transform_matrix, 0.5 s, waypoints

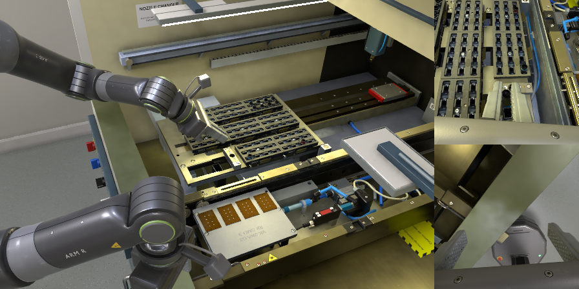R 596 65 1034, 0 0 -100, 0 -100 0, 110. L 507 520 998, 56 43 -71, 61 -79 0, 11. Camera 780 -203 1618, -28 71 -64, 93 38 1
right matrix: 1.000 -0.001 -0.003 0.596 -0.001 -1.000 -0.002 0.065 -0.003 0.002 -1.000 1.034; gripper: 0.110
left matrix: 0.557 0.612 0.561 0.507 0.432 -0.791 0.434 0.520 0.709 0.001 -0.705 0.998; gripper: 0.011

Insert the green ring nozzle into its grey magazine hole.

right matrix: 1.000 -0.001 -0.001 0.596 -0.001 -1.000 -0.001 0.065 -0.001 0.001 -1.000 1.035
left matrix: 0.544 0.640 0.542 0.434 0.453 -0.768 0.452 0.525 0.706 -0.001 -0.708 0.979; gripper: 0.000
